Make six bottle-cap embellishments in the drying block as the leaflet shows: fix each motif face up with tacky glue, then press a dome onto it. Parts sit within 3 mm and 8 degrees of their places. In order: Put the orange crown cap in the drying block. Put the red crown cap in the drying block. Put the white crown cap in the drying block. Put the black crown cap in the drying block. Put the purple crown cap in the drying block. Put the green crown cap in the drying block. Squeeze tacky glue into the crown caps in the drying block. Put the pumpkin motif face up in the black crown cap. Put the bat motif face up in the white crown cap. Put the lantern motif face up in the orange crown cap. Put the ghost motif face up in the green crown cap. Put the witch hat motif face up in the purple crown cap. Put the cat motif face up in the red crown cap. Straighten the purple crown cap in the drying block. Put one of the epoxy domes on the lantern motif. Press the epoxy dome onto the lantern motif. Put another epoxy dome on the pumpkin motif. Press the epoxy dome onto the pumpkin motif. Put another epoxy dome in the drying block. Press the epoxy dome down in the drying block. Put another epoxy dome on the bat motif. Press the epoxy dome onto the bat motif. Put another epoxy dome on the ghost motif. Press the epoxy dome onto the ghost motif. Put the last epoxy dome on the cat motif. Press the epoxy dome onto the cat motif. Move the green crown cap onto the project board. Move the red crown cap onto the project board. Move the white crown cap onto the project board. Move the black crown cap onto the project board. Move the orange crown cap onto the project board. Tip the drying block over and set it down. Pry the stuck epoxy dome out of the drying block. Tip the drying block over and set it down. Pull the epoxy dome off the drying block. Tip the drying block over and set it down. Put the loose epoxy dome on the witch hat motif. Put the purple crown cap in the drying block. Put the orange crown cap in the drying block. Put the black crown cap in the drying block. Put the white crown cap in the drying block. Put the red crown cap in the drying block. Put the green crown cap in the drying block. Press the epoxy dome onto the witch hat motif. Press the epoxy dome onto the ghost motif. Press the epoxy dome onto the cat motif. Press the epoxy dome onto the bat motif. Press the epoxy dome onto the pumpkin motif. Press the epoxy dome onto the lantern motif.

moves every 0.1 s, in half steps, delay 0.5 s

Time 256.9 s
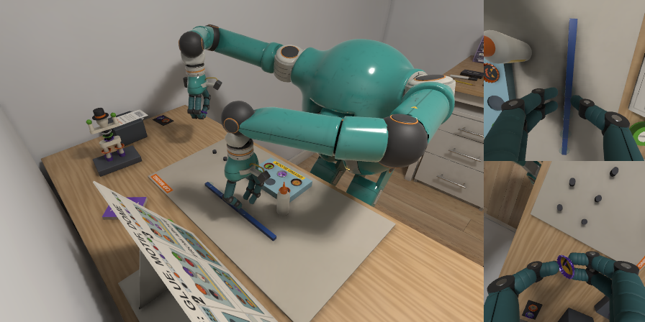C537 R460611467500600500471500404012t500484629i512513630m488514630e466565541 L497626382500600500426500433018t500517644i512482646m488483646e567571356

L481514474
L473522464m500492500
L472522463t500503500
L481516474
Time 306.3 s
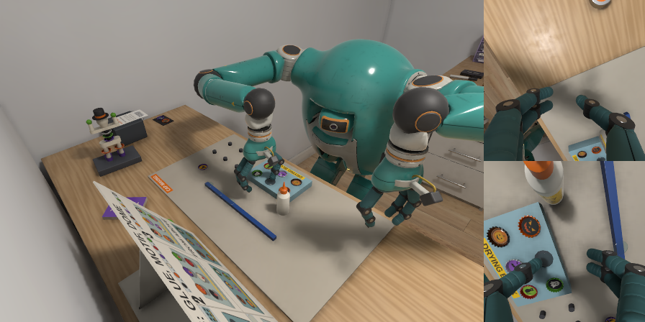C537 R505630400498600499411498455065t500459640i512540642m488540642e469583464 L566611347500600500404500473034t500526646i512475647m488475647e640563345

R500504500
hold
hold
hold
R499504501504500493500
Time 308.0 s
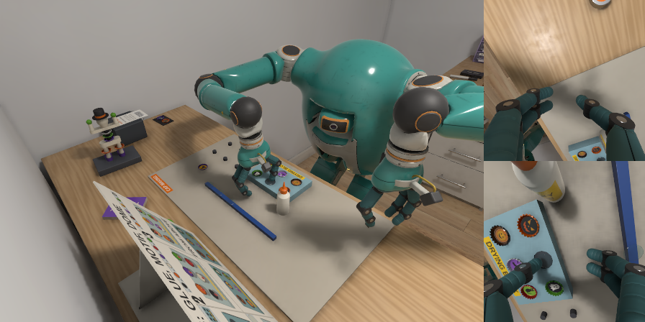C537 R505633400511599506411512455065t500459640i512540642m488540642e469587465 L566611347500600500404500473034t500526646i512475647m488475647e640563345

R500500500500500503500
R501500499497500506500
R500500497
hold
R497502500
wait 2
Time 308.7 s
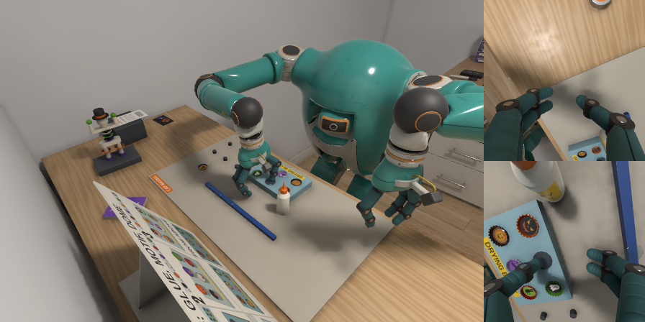C537 R505633400509599505411510455065t500459641i512540642m488540642e469587464 L566611347500600500404500473034t500526646i512475647m488475647e640563345

R499500499
R499500499499500501500
R499500499499500504500t500501499
R497500500
hold
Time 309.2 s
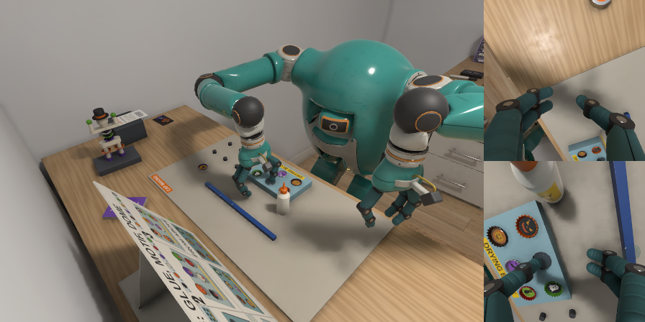C537 R505632400509600504411510455065t500458641i512540642m488540642e469587464 L566611347500600500404500473034t500526646i512475647m488475647e640563345

Rt500502500
hold
hold
R500496500499500501500t500503500e499490501
R501492501497500503500
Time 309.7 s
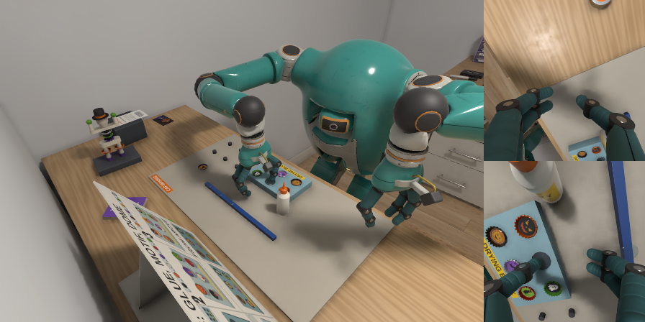C537 R505632400507600504411508455066t500457640i512540642m488540642e469586464 L566611347500600500404500473034t500526646i512475647m488475647e640563345

R506488503495500511500t500502500
R506486503489500520500t500499500
R506486503487500526500
R507488504485500527500
R507488504485500527500
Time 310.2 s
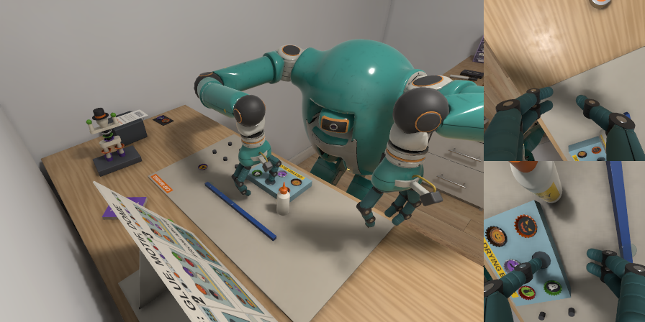C537 R505631400506600503411507455064t500459641i512540642m488540642e469585465 L566611347500600500404500473034t500526646i512475647m488475647e640563345

R507490504487500529500
R510490504485500530500
R510490504485500527500e512464487
R510492504487500526500e515448487
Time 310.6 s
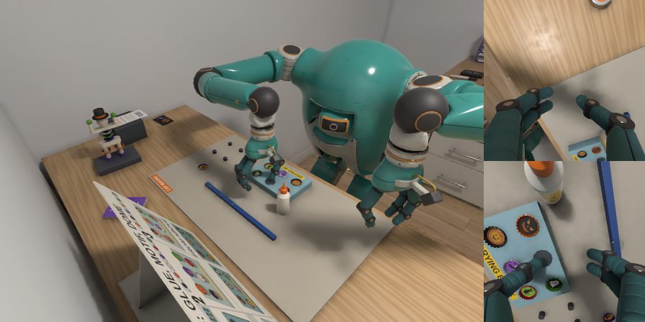C537 R506629400488599494411487456064t500459641i512540642m488540642e469581464 L566611347500600500404500473034t500526646i512475647m488475647e640563345

R507494504489500523500e516452485
R504498504495500514500e511468491
R501502501e508476497
Re503488500
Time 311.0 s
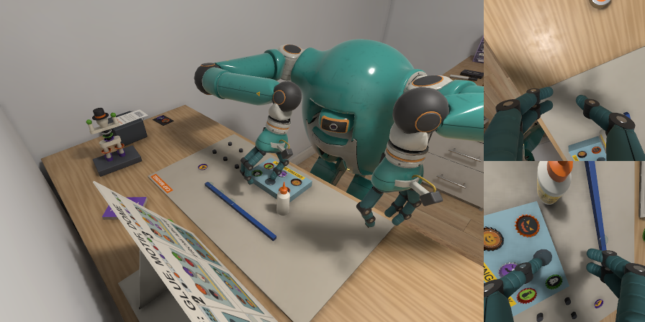C537 R507626401467593483417463459065t500459641i512540642m488540642e471575461 L566611347500600500404500473034t500526646i512475647m488475647e640563345

hold
hold
hold
hold
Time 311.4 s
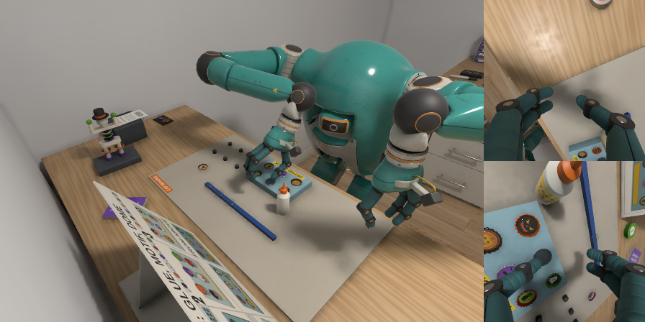C537 R508625401456587479422451461065t500459641i512540642m488540642e474568459 L566611347500600500404500473034t500526646i512475647m488475647e640563345

hold
R499498501497504500500
R499496501497508500500
R500496503496516499500
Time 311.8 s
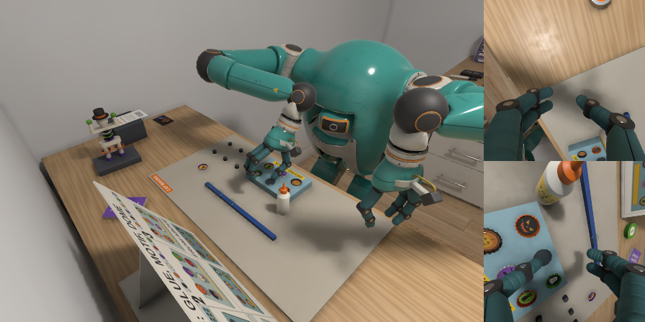C537 R508625401457588479422452461064t500459641i512540642m488540642e474567459 L566611347500600500404500473034t500526646i512475647m488475647e640563345

R500498503496522499500
R499502504496526499500e508482494
R499502504494528497500e511474494
R499500504493528499500
R499500504494524500500
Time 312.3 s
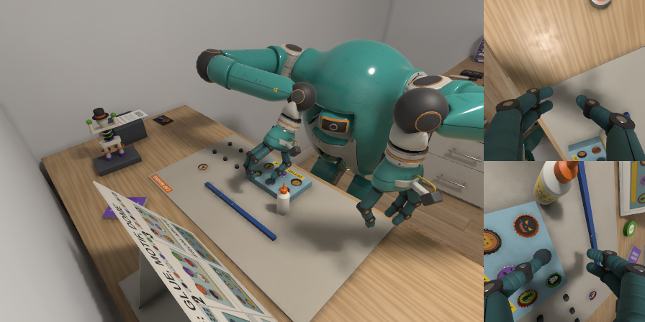C537 R508625402456587479420451465064t500459641i512540642m488540642e475567459 L566611347500600500404500473034t500526646i512475647m488475647e640563345

R499498501494518500500
R499500501497512500500
R501502501
R501504501
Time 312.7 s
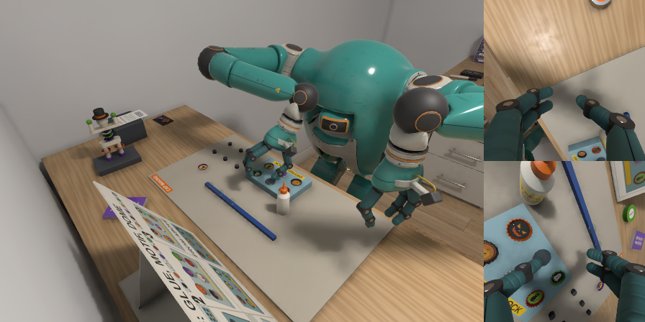C537 R507625403454587485414452484064t500459641i512540642m488540642e476564457 L566611347500600500404500473034t500526646i512475647m488475647e640563345

hold
hold
hold
R500500497
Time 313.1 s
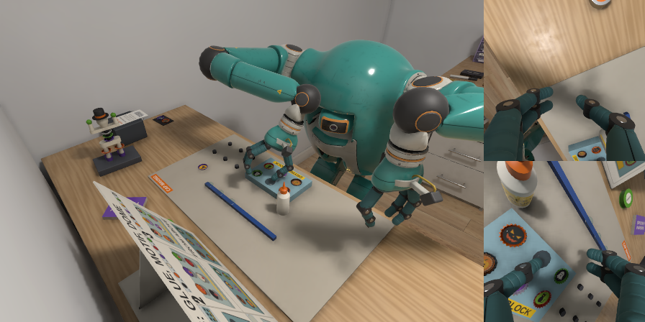C537 R507625403452587488413451496064t500459641i512540642m488540642e477564456 L566611347500600500404500473034t500526646i512475647m488475647e640563345

hold
R501502499
R501504499
R500504500
hold
